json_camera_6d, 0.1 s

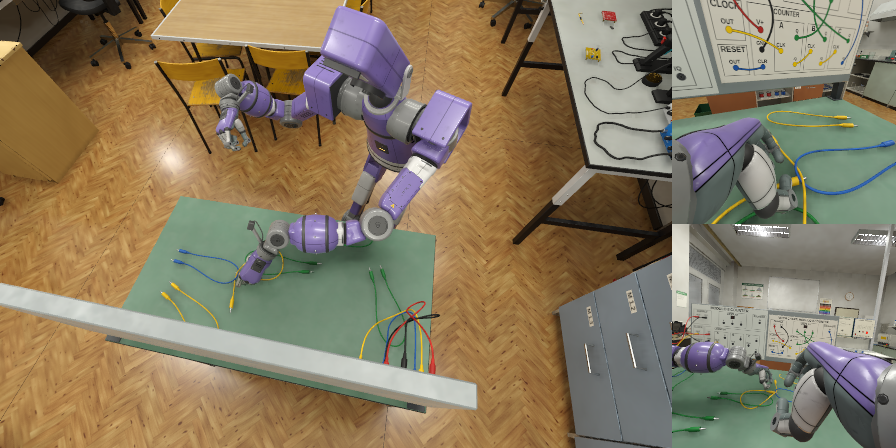R -311 -248 1059, 41 83 37, -37 53 -76, 10, tips 18 30 106, 18 65 108, 6 44 74, -10 40 66. L -310 163 1052, -50 27 83, 30 -84 45, 10, tips 17 -29 107, 18 -65 108, 6 -43 74, -10 -40 66. Base. Camera 1018, -4 -49 -87
{"right": {"position": [-0.311, -0.248, 1.059], "rotation": [0.833, -0.170, -0.526, -0.374, 0.526, -0.764], "gripper": 0.010, "thumb": [0.018, 0.030, 0.106], "index": [0.018, 0.065, 0.108], "middle": [0.006, 0.044, 0.074], "ring": [-0.010, 0.040, 0.066]}, "left": {"position": [-0.310, 0.163, 1.052], "rotation": [-0.814, -0.475, -0.335, 0.303, -0.839, 0.453], "gripper": 0.010, "thumb": [0.017, -0.029, 0.107], "index": [0.018, -0.065, 0.108], "middle": [0.006, -0.043, 0.074], "ring": [-0.010, -0.040, 0.066]}, "base": [0.000, 0.000, 0.000]}

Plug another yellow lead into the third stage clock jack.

{"right": {"position": [-0.311, -0.248, 1.058], "rotation": [0.833, -0.171, -0.526, -0.375, 0.525, -0.764], "gripper": 0.009, "thumb": [0.018, 0.029, 0.107], "index": [0.018, 0.064, 0.108], "middle": [0.006, 0.044, 0.074], "ring": [-0.010, 0.040, 0.066]}, "left": {"position": [-0.313, 0.170, 1.068], "rotation": [-0.813, -0.475, -0.337, 0.301, -0.838, 0.455], "gripper": 0.010, "thumb": [0.017, -0.029, 0.107], "index": [0.018, -0.064, 0.108], "middle": [0.006, -0.043, 0.074], "ring": [-0.010, -0.040, 0.066]}, "base": [0.000, 0.000, 0.000]}
